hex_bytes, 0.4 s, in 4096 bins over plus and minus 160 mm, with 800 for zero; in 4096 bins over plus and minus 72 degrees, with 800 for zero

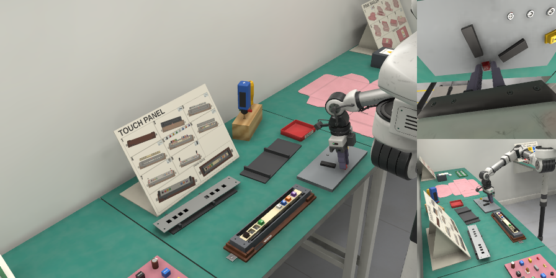R 414 886 1260, 17 98 -11, 53 0 85, 21. Base. Camera 919, -3 52 86, 100 6 0

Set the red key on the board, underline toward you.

800800800800800800FC5800800800
